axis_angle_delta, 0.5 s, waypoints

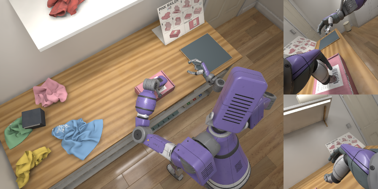R 470 -282 1005, 79 52 -32, 61 -73 31, 45, tips 15 17 124, 24 76 125, 7 77 125, -10 40 66. L 507 -64 930, 4 -4 -100, -9 100 -5, 11, tips 16 -28 125, 15 -65 126, 6 -44 75, -10 -40 66. Base. Camera 145 453 2212, 29 -27 -92, -66 -75 2

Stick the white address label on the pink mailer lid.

right position: 0.0 0.0 0.0; gripper: 4.5; thumb: 0.0 0.0 0.0; index: 0.0 0.0 0.0; middle: 0.0 -0.1 0.0; ring: 0.0 0.0 0.0
left position: 2.4 10.5 3.7; rotation: -0.96 0.28 -0.08 0.2; gripper: 2.0; thumb: -0.1 0.8 0.0; index: -0.1 -0.8 0.0; middle: 0.0 0.0 0.0; ring: 0.0 0.0 0.0
base: 0.0 0.0 0.0
